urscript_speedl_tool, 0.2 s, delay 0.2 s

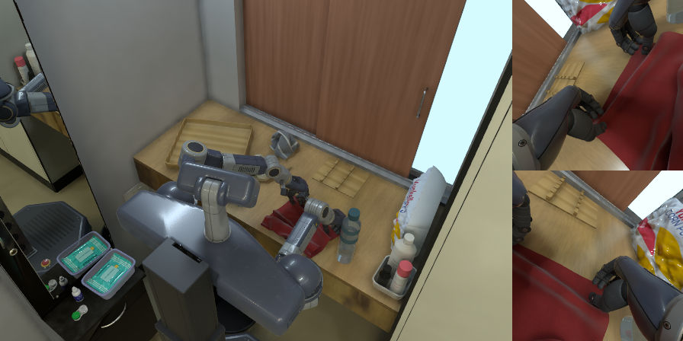R 269 1423 1065, -3 100 -2, 82 4 57, 14, tips 15 32 124, 21 63 125, 4 61 125, -12 57 122, -28 59 109. L 148 1422 1205, -4 100 0, -98 -4 -19, 14, tips 15 -32 124, 21 -62 126, 4 -60 125, -12 -55 122, -28 -59 109. Base. Camera 2235, -1 72 70, 100 1 0

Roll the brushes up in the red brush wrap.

speedl(in_tool([0.000, 0.000, 0.000, 0.00, 0.00, 0.00]), a=5) # right
rq_move(251) # right
set_thumb([-0.005, 0.026, -0.001]) # right
set_index([0.000, -0.020, -0.001]) # right
set_middle([0.000, -0.023, -0.001]) # right
set_ring([0.000, -0.019, 0.001]) # right
set_little([-0.001, -0.021, 0.000]) # right
speedl(in_tool([0.000, 0.002, -0.001, 0.02, 0.03, 0.00]), a=5) # left
rq_move(255) # left
set_thumb([0.000, -0.014, 0.000]) # left
set_index([0.001, 0.023, -0.002]) # left
set_middle([0.000, 0.015, 0.000]) # left
set_ring([0.000, 0.009, 0.000]) # left
set_little([-0.001, 0.016, 0.000]) # left
set_base([0.000, 0.000, 0.00])
